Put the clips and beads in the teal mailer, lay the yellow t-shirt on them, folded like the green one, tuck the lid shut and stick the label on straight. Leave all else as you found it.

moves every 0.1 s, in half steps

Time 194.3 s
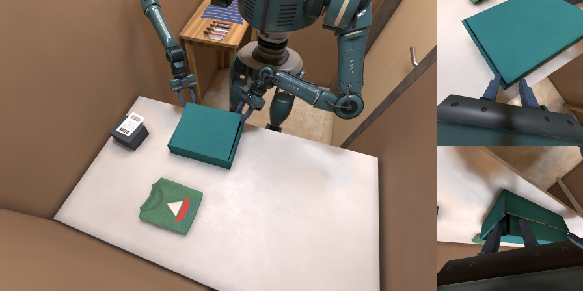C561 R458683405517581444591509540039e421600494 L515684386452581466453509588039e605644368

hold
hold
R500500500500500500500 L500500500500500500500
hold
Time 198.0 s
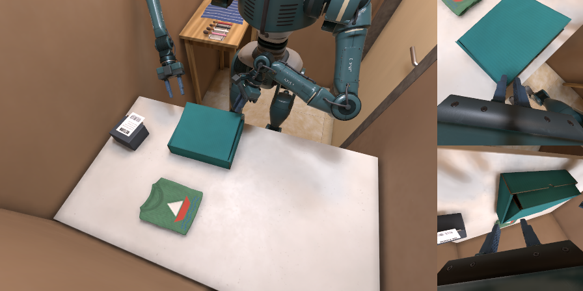C561 R446671409519562424597479508043e425590509 L511671388458588478474511596011e596638361

L502512500
L500512500
L500510502
L500510500
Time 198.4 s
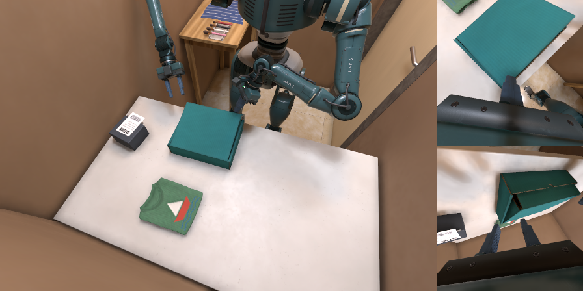C561 R446671409520562424597479508043e425590509 L511674388458588478474511596000e597638361

L500510500
L500512500
L502512500
L502510500
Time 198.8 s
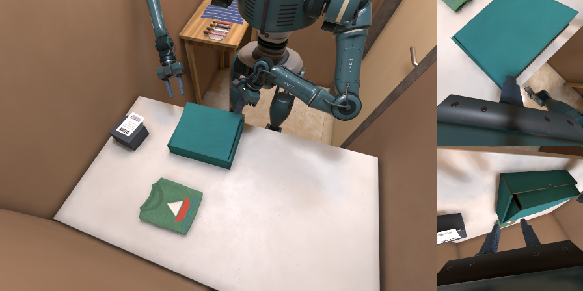C561 R446671409520562424597479508043e425590509 L511676388458588479474511596000e598639362

L500510500
L500510500
L500512500
L500514500
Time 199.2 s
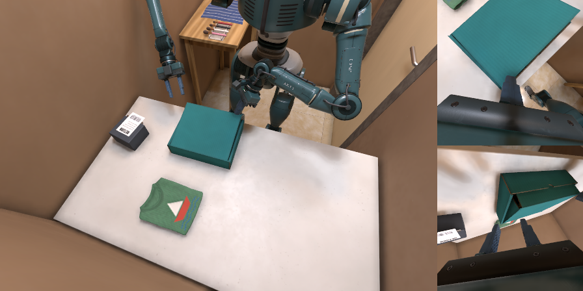C561 R446671409520562424597479508043e425590509 L512678388457588479474511596000e598640363

L500512500
L500512500
L500512500
L500512498
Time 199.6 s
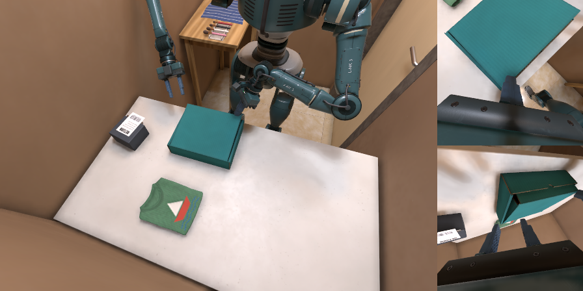C561 R446671409520562424597479508043e425590509 L512680388458588479474511596000e599640363

L500512498
L500512500
L500512500
L500512500
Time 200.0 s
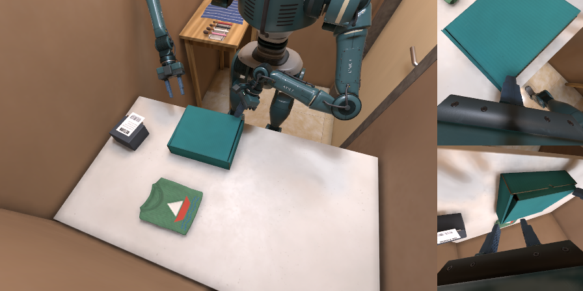C561 R446671409520562424597479508043e425590509 L512683388458588479474511596000e599641364

L500512500
hold
hold
R500500498500502498500
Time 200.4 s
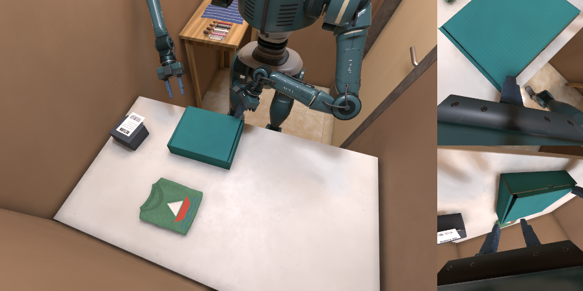C561 R446671409520562424597479508043e425590509 L512684388458588479474511596000e600642364

R494502492498510491500 L498496500
R485506486494520482497 L496492499500502498500
R482508483493524478500 L494490500500504498500
R480508482493524478500 L491490502501506496500
